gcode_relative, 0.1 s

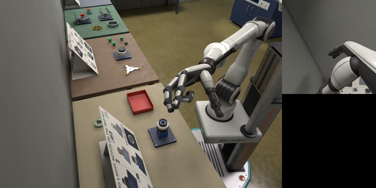R 379 426 450, 3 94 -34, 94 9 33, 136, tips 21 -16 175, 34 147 178, 9 149 178, -15 57 95, -31 55 87. Base. Camera 553 853 904, 0 -74 -67, -100 2 -2

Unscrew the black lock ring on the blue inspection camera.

G91 G1 X1.8 Y-4.0 Z1.6 A-1.0 B-0.5 C0.5 S125.4
M100 (thumb) 0.0 5.0 0.0
M100 (index) -0.1 -5.9 0.3
M100 (middle) 0.0 -6.0 0.0
